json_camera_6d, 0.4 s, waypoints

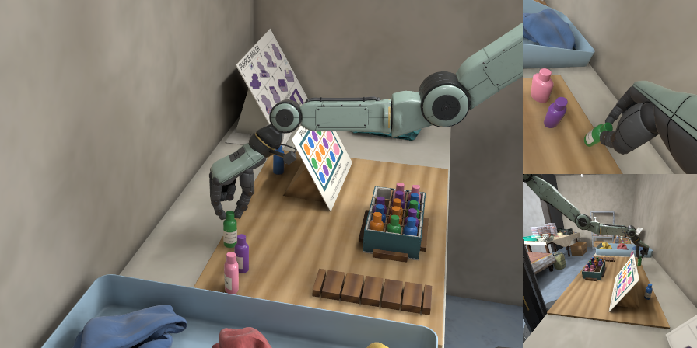R -73 89 1566, -6 89 45, -98 4 -21, 4, tips 19 40 148, 21 74 150, 8 52 85, -13 48 75. Base. Camera 908, 0 -89 -46
{"arm": {"position": [-0.073, 0.089, 1.566], "rotation": [0.205, 0.448, -0.870, -0.977, 0.043, -0.208], "gripper": 0.004, "thumb": [0.019, 0.040, 0.148], "index": [0.021, 0.074, 0.150], "middle": [0.008, 0.052, 0.085], "ring": [-0.013, 0.048, 0.075]}, "base": [0.000, 0.000, 0.000]}

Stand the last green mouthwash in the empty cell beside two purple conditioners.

{"arm": {"position": [-0.061, 0.034, 1.540], "rotation": [0.217, 0.447, -0.868, -0.974, 0.047, -0.220], "gripper": 0.000, "thumb": [0.020, 0.052, 0.145], "index": [0.023, 0.063, 0.146], "middle": [0.008, 0.052, 0.079], "ring": [-0.013, 0.049, 0.070]}, "base": [0.000, 0.000, 0.000]}
